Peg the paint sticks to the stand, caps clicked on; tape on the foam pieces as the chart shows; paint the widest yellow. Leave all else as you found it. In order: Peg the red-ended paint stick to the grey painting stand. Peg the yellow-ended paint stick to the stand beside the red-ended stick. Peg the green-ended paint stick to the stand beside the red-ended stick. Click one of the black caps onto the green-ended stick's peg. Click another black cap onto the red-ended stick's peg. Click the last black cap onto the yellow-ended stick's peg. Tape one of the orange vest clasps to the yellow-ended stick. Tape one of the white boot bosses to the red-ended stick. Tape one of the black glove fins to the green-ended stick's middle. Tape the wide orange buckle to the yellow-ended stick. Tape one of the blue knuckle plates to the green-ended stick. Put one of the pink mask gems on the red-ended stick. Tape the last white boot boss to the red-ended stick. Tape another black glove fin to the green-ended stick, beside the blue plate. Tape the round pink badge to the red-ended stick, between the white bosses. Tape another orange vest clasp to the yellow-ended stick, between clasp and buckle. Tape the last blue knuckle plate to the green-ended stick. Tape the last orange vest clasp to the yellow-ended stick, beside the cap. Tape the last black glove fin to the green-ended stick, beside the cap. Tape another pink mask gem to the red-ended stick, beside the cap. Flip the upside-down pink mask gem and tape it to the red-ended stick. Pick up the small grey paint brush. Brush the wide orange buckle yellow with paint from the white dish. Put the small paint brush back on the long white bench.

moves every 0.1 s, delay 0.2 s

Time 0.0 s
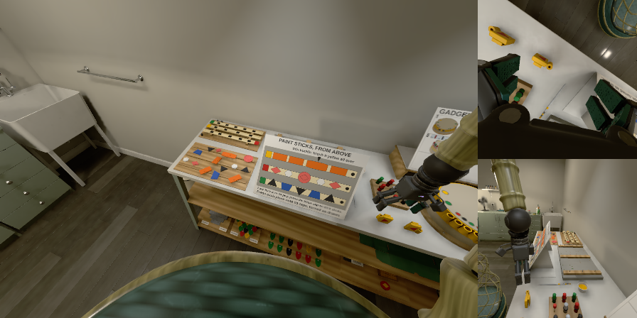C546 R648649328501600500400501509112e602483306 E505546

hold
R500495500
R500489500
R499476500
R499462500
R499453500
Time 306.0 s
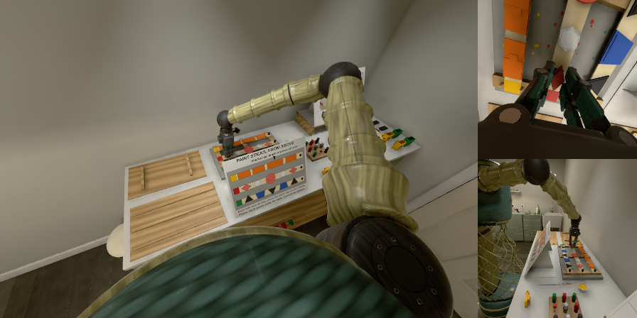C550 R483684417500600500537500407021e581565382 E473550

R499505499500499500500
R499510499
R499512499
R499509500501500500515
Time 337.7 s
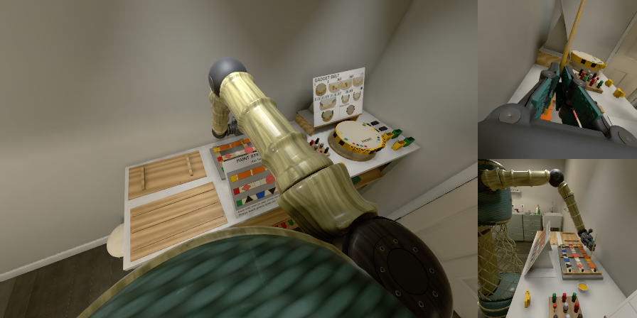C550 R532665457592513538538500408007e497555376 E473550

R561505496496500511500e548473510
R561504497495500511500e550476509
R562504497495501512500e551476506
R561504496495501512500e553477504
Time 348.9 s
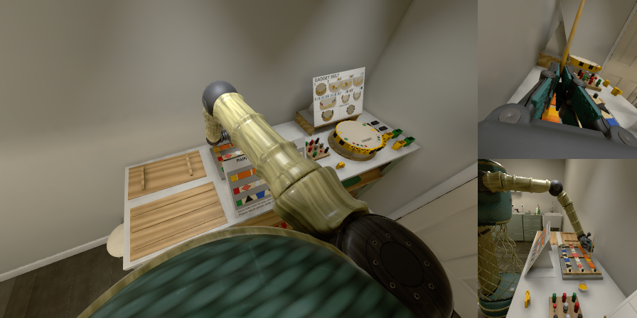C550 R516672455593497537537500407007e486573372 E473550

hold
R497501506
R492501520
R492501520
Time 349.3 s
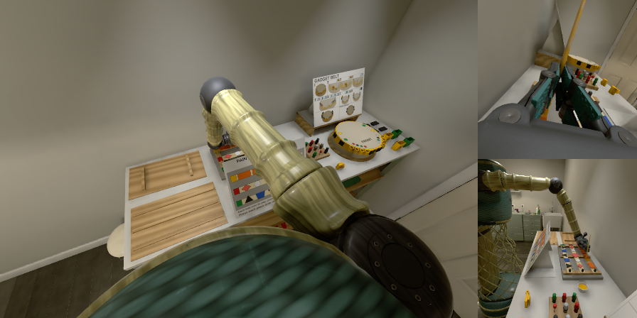C550 R518672451593497538538499407007e485571372 E473550

R495501511
R502501493
R507501480
R507501480
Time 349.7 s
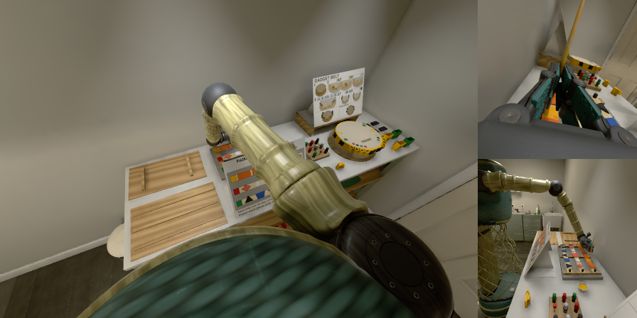C550 R516672455593497537538500407007e485574371 E473550

R504501489e504494502
R497501506
R493501520
R492501520
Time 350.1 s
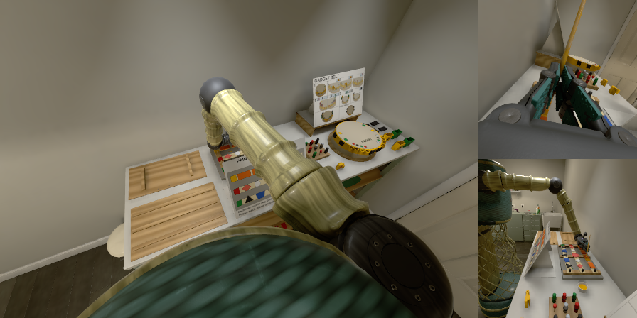C550 R517672451593497538538500407007e485571372 E473550

R495501511
R501501493
R507501480
R507501479
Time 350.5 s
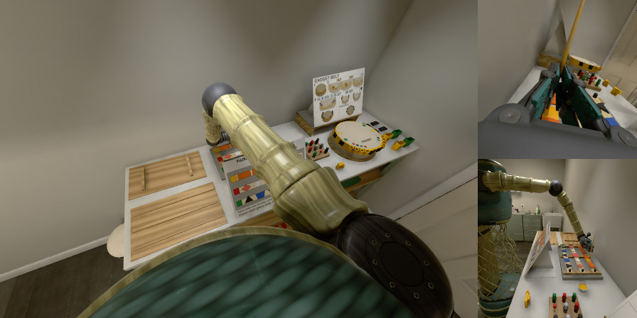C550 R516672455593497537537500407007e485574372 E473550

R504501488
R497501506e505503504
R492501520
R492501520
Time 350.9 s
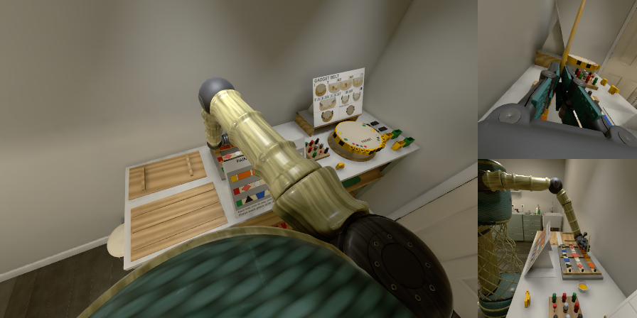C550 R517672450593497538538500407007e484571371 E473550

R495501511
R500501492
R504501478
R504501478
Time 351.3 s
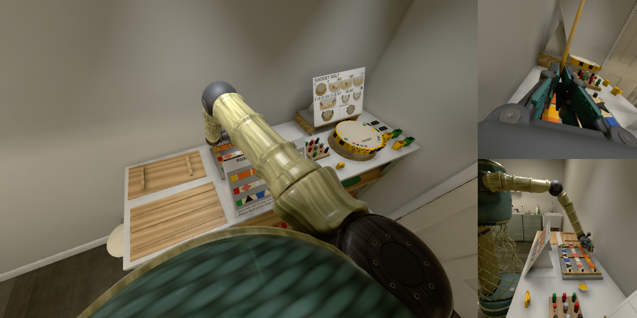C550 R515671454593497537537500407007e485573371 E473550

R502501488
R496501506
R491501519e504513503
R493501517
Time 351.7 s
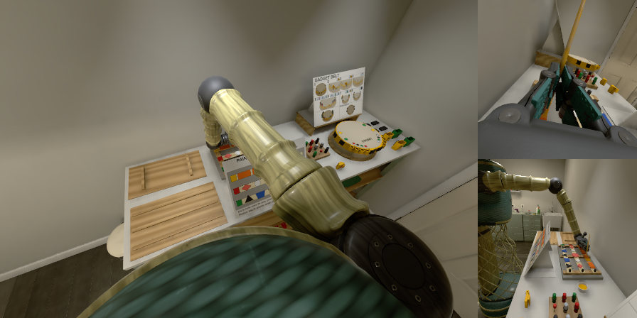C550 R515671450593497538538500407007e483571371 E473550

hold
hold
hold
R498501503
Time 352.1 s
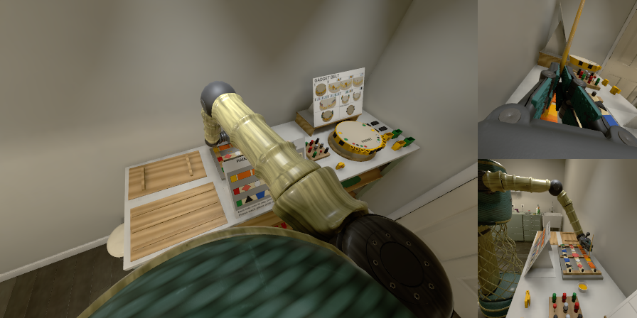C550 R514672454593497537537499407007e485574372 E473550

R498501504
R502501492
R507501480
R507501479
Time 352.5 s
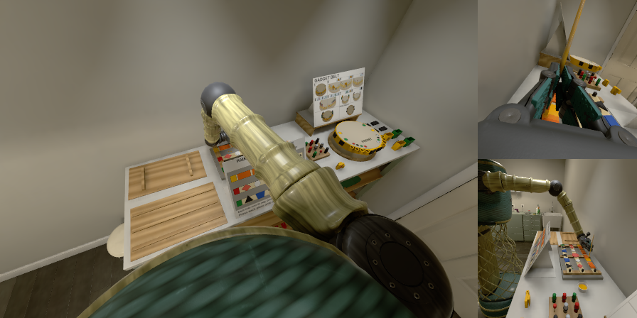C550 R514672454593497538538500407007e484574371 E473550

hold
R497501506
R491501520
R491501520
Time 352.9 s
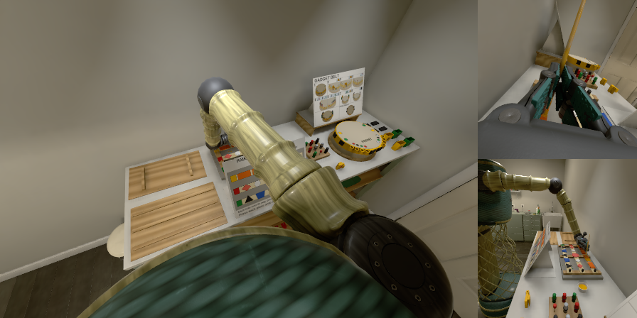C550 R515672450593497538538499407007e483571371 E473550

R495501510
R503501493
R507501480
R507501479e502487500
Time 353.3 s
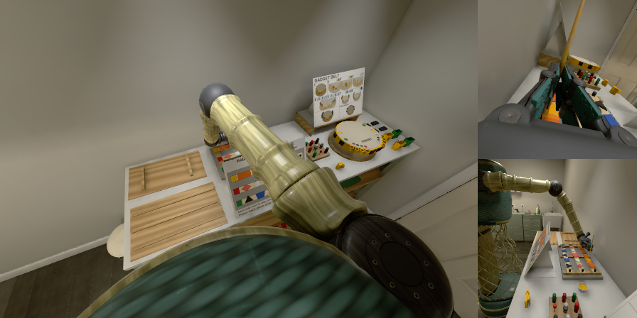C550 R513672454593497538538500407007e483574370 E473550

R503501488
R497501506
R492501520
R491501520
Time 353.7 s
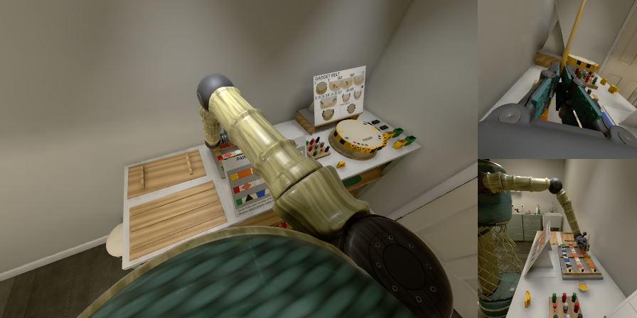C550 R514670450593497538538500407007e483569371 E473550

R495501511
R500501499
R503500491
R503498490
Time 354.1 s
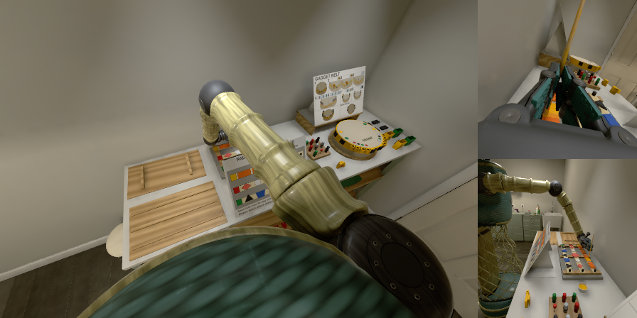C550 R512670454593497537537500407007e483572371 E473550

R502496493
R499493499
R494491503e502495501
R488486506
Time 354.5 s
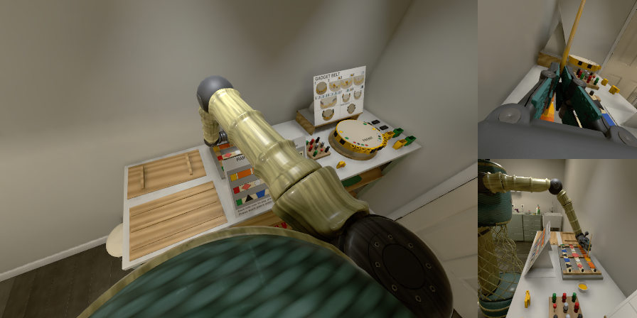C550 R513669451593498538538500407007e483569370 E473550

R485482508
R487484508
R491489505
R496496502
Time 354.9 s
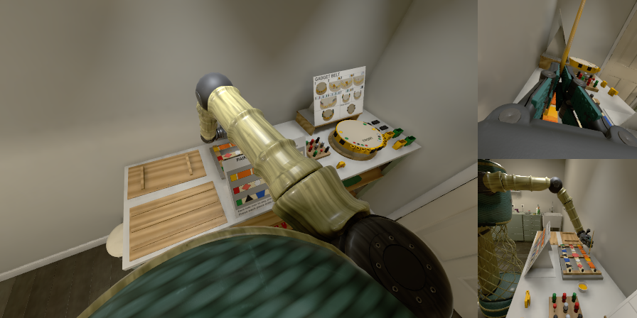C550 R508663454593498538538500407007e482567370 E473550

hold
hold
hold
R508500499500500502500
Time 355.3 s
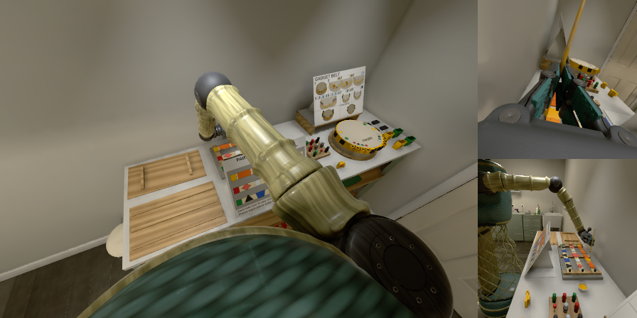C550 R507661455593498538538500407007e482566369 E473550

R519501499499500504500
R537502500497500506500e522479510
R552503500496500509500e533473515
R561504499496500511500e540468515
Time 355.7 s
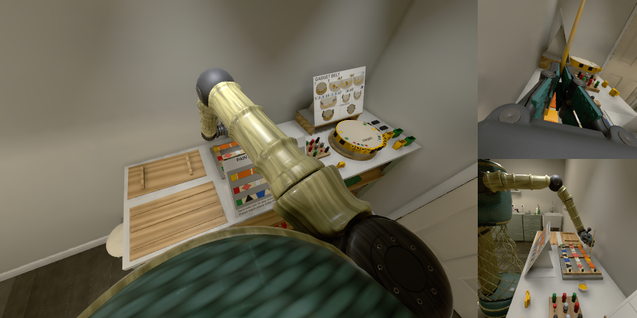C550 R515662455593503538538500407007e486561371 E473550

R562504498495500512500e543468514
R564504498495500512500e545469512
R563504498495501512500e547472511
R564505498495501512500e551475510
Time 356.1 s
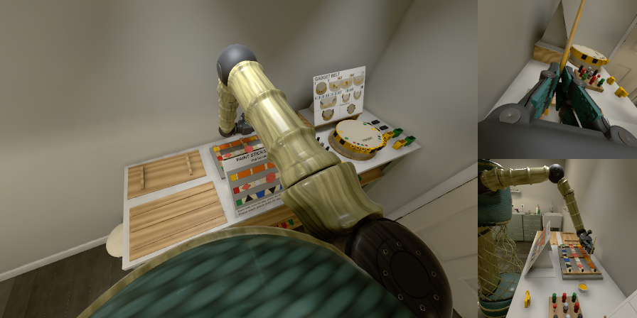C550 R542664455590520538538500408007e504548377 E473550

R564504499495500512500e555475508
R564504499496500512500e555477505
R561504498496500512500e554480503
R555507497496500510500e550487502
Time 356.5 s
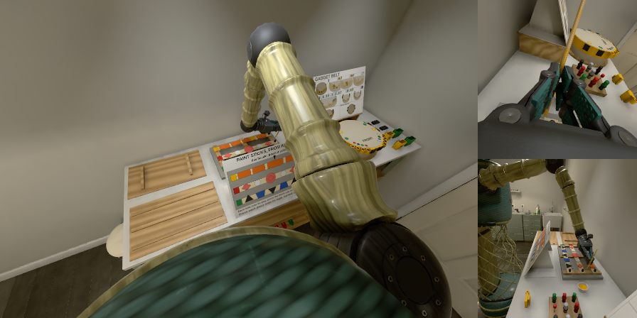C550 R569667454586538535538500407007e526538380 E473550

R544511498496500508500e541496502
R526520499e523510504
R509528500500500502500
R500528500
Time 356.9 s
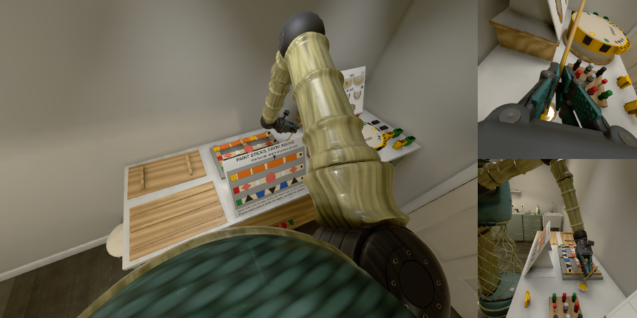C550 R588670454581549532537500407007e541535381 E473550

R498521500
R499510499
hold
hold
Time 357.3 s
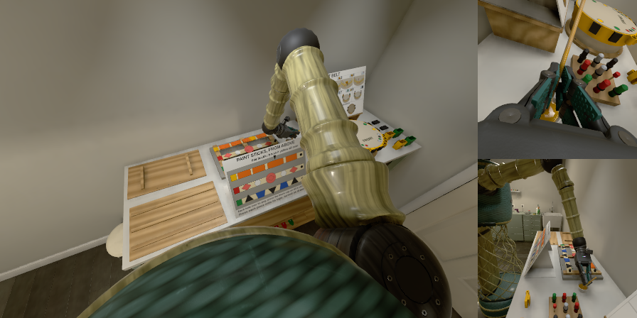C550 R589682454580550533537500407007e542545384 E473550

hold
hold
hold
R499499499
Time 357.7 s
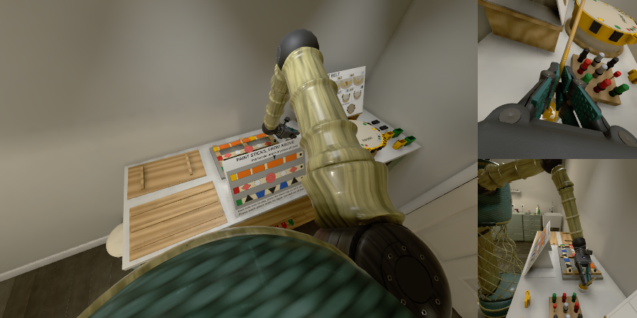C550 R589681454580550533538500407007e542545384 E473550

hold
hold
hold
R499491500
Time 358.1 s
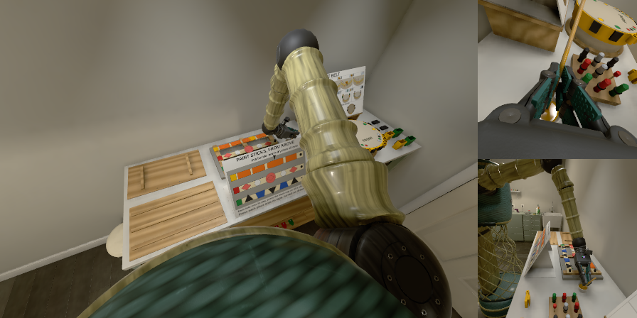C550 R589681454580550533538500407007e542545384 E473550

R498481500e503483496
R492470499500500499500e500476494
R483466499501500496500e489477493
R463475499503500492500e467494496
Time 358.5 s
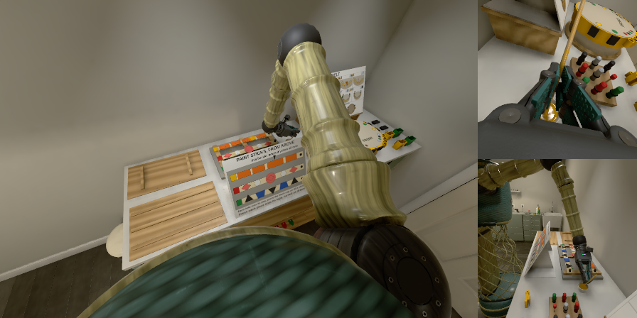C550 R587675454580550533538500407007e542539382 E473550

R446488499504501488500e449512498
R435495500505501486500e438523497
R433497499506500486500e439527495
R434496498506500486500e440529492
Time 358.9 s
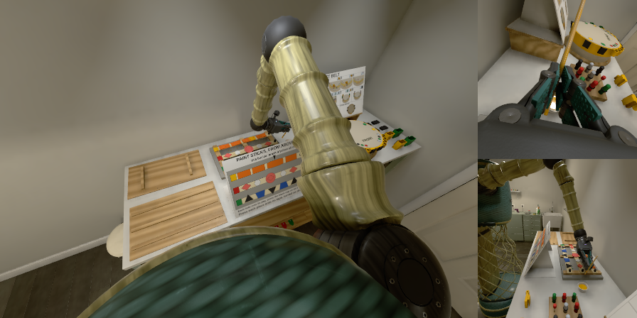C550 R568667454587536535538500407007e524540380 E473550

R436495497506500486500e445530490
R433496498506500486500e447533488
R434497498505500486500e451536487
R436497498505500486500e455536485
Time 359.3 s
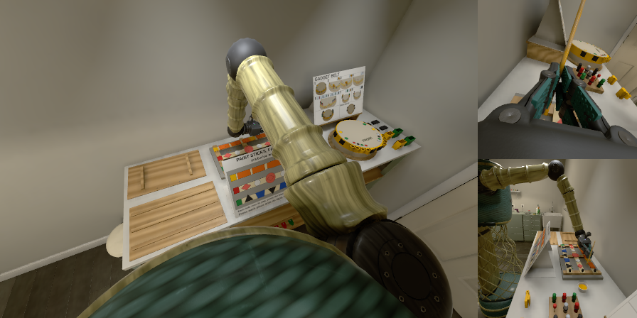C550 R540665453592515537538500407007e500552377 E473550

R440499498505500487500e460539485
R458508498504500491500e475536490
R477518499502499495500
R492518500501499497500
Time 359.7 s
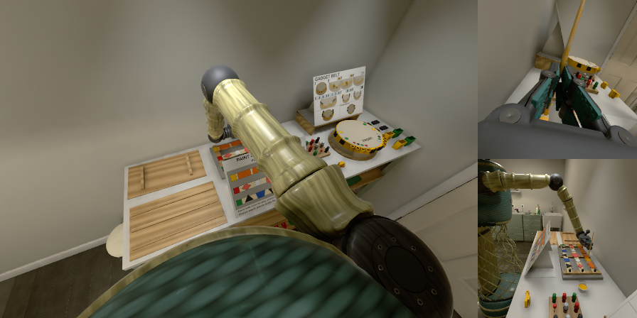C550 R516665453593497537537500407007e485566371 E473550

R499513500
R500506499
R500502499
hold
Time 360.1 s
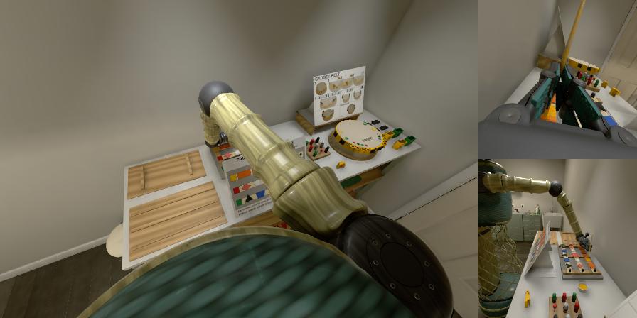C550 R514670453592494538538500407007e483574371 E473550

hold
hold
R501501498
R503501492
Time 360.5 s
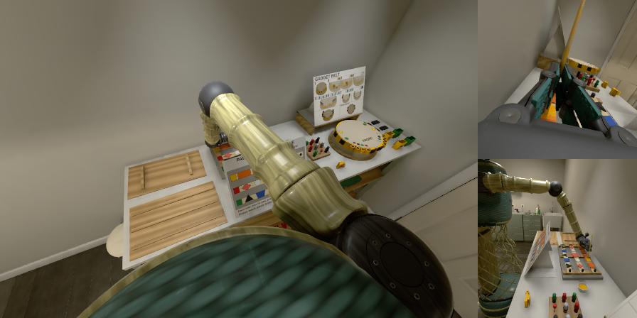C550 R514670453592493538538500407007e483574371 E473550

R506501485
R505501486
hold
R496501509
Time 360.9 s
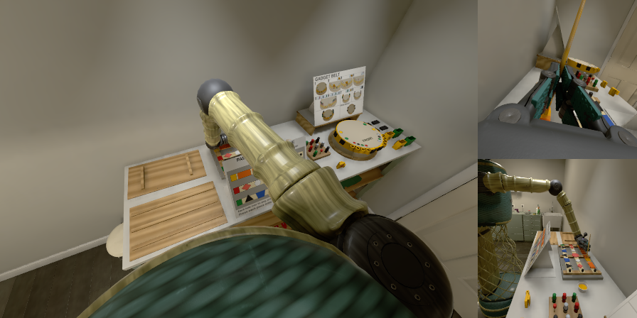C550 R516670449592494538538500408007e482571370 E473550

R491501521
R491501520e504512503
hold
R503501492
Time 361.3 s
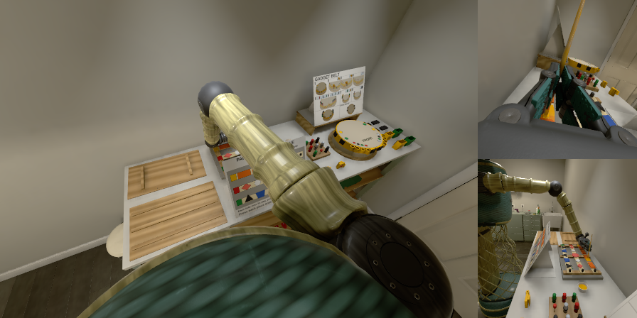C550 R513670454593494537537499407007e483575371 E473550

R507501480
R507501479
hold
R496501507
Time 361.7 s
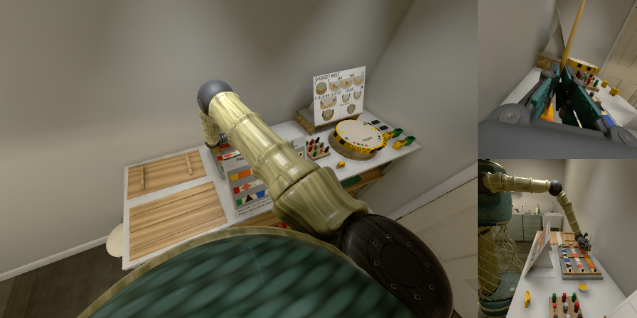C550 R515670449592494538539500408007e482571370 E473550

R491501520
R491501520e506512503
Re504506503
R503501492
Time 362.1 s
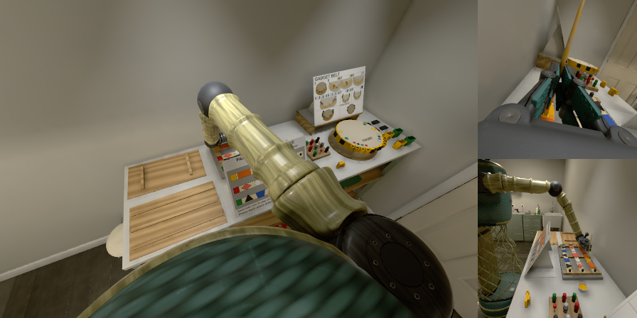C550 R512670454593493537537499407007e483575371 E473550

R507501480
R507501479
hold
R497501507
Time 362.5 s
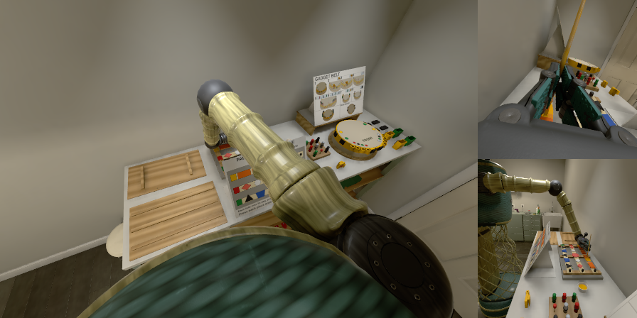C550 R514670449592493539539500408007e482571370 E473550

R492501520
R491501519
R494501510
R500501492e501494501
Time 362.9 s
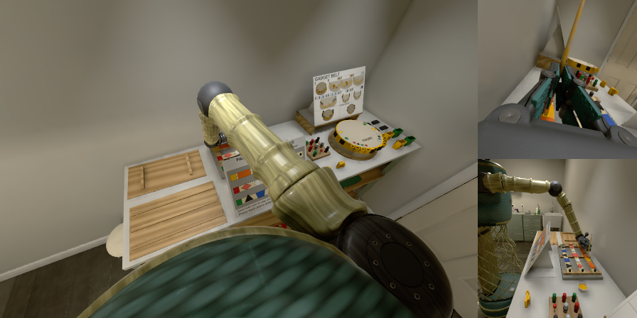C550 R512670454593494537537499407007e482575370 E473550

R504500479
R504501479
R502501488
R496501506
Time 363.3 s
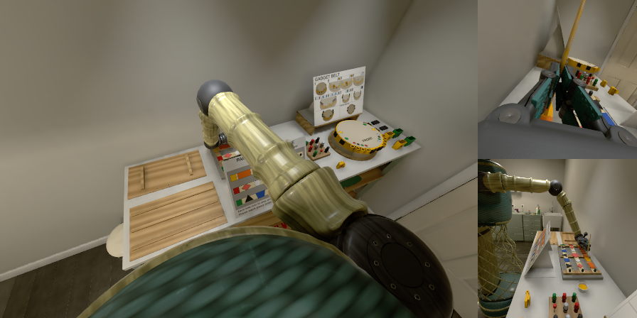C550 R513671448592494538538500408007e482571370 E473550

R491501520
R491501521
hold
R502501493
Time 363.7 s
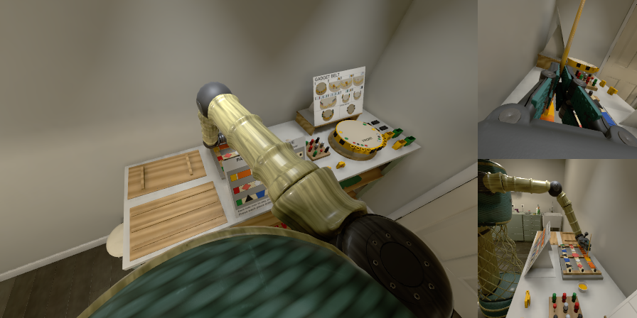C550 R511671453593494537537499407007e482575370 E473550

R507500480
R507501480e500486501
R504501489
R498501507
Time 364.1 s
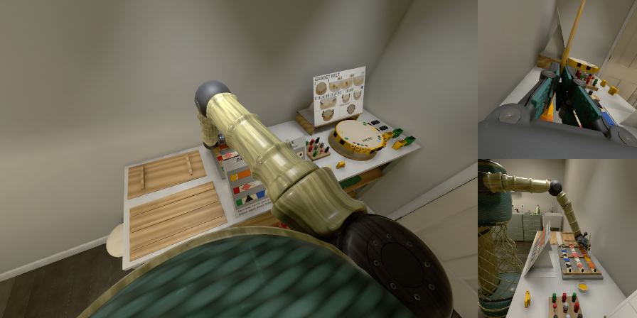C550 R512671448592494539539500408007e481571369 E473550

R492501520
R491501521
R495501511
R502501493
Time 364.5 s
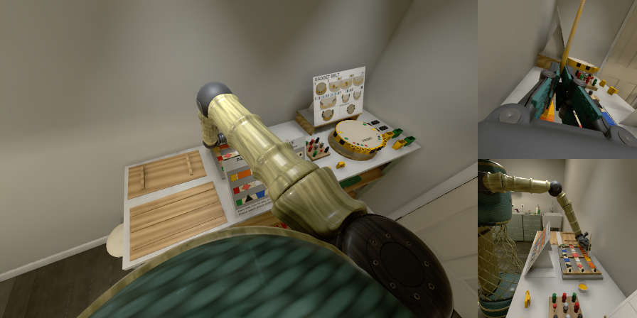C550 R511671452593494537537499407007e482574370 E473550

R507500480
R507500480
R504501489e504494502
R497501507e506504503
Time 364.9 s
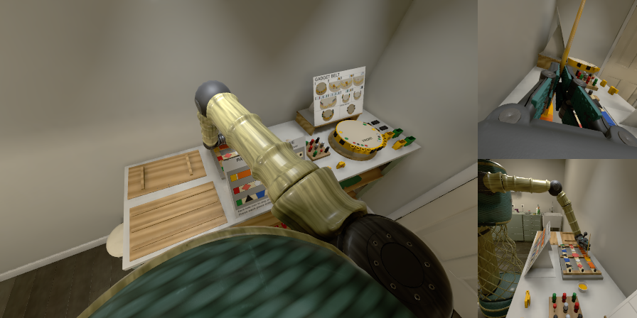C550 R512671448592494539539500408007e480571369 E473550

R493501520
R493501518
hold
hold
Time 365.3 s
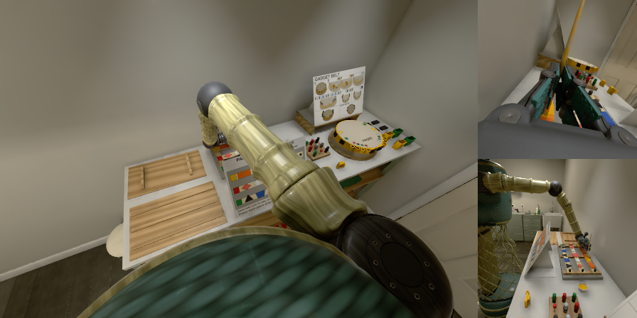C550 R510671453593494537537499407007e482575370 E473550

R499500500
hold
R498500503
R498500503
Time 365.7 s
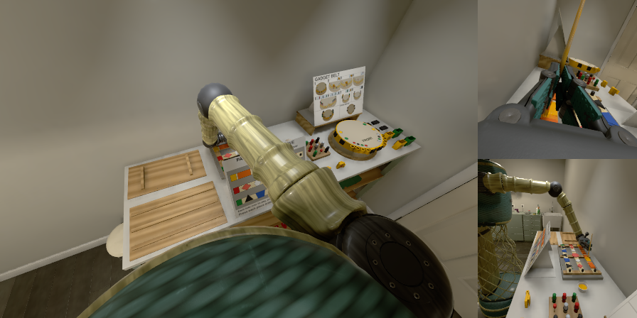C550 R510670453592494538538499407007e482575370 E473550

R502501492
R507500480
R507500479
R504500489
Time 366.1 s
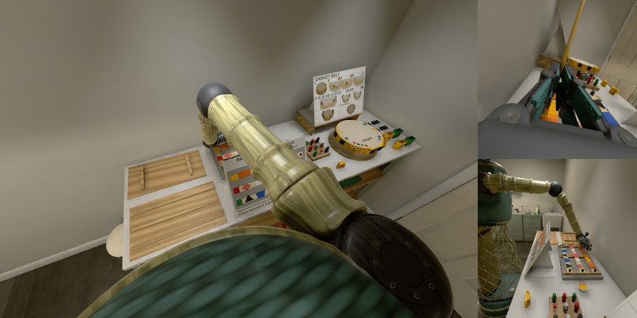C550 R511670451592494538538500408007e482574370 E473550

R497501507
R492501521e506513504
R492501520
R496501511
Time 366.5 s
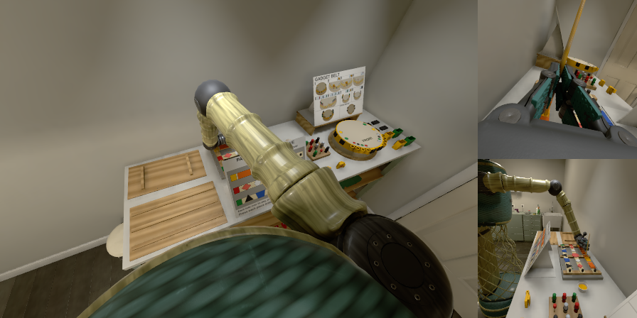C550 R511670450593494537537499407007e481572369 E473550

R502500493
R506500479
R507500479
R503500489
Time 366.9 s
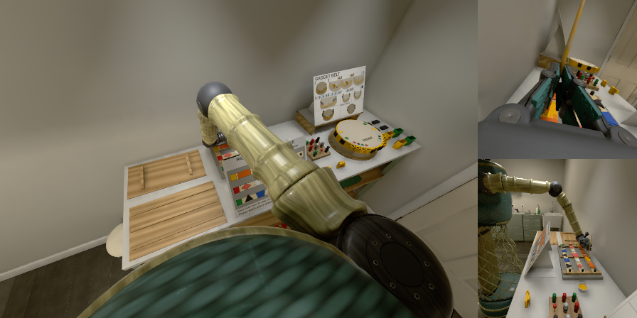C550 R511670450592494538538500408007e481572369 E473550

R497501507
R492501521
R492500520
R495500510
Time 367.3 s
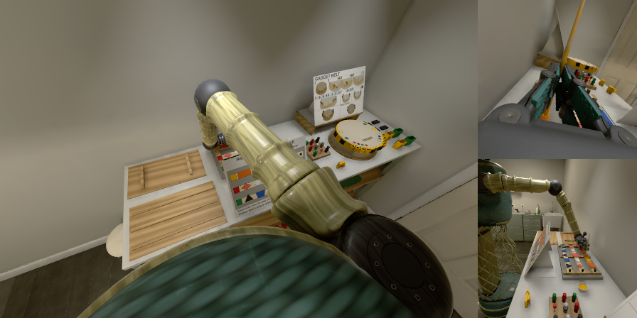C550 R510670451593494537537499407007e481573369 E473550

R501500492e500495501
R504500478
R504500478
R501500488
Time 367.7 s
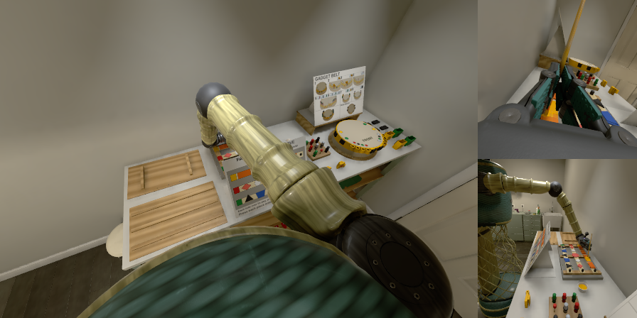C550 R510671449592494538538500408007e481572369 E473550

R496500507
R491501521
R492501520
R496500509
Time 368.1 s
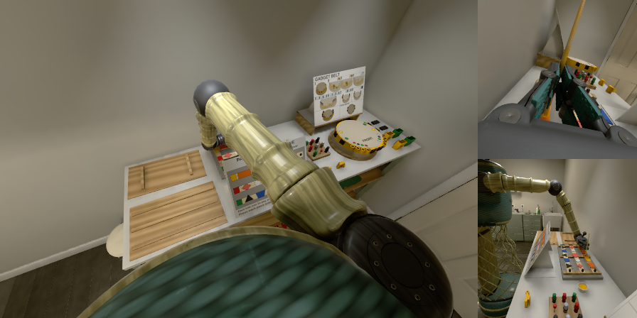C550 R509670451593494537537499407007e480574369 E473550

R502500492e501494502
R507500480
R508500480
R503500489
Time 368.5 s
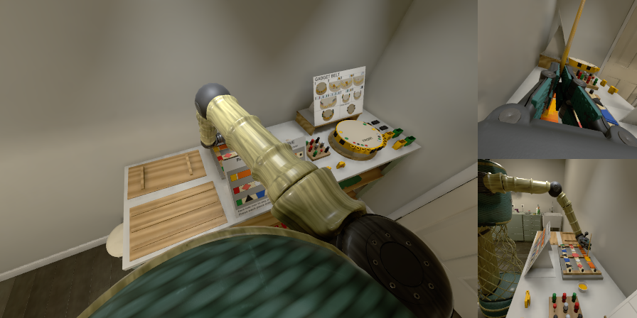C550 R509670450592494538538500408007e481574369 E473550

R496500507
R491501520
R492500519
R496500509
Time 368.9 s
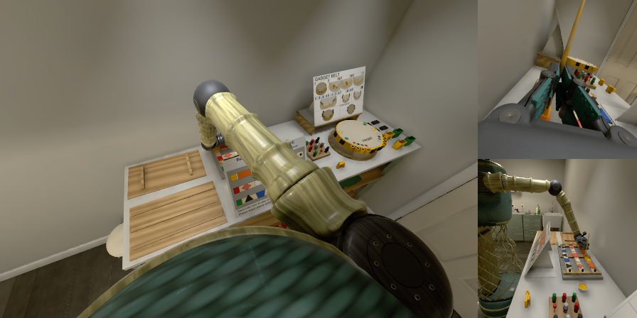C550 R509670449592494538538500407007e480572369 E473550

R502500493
R507500479
R507500479e500487500
R503500489
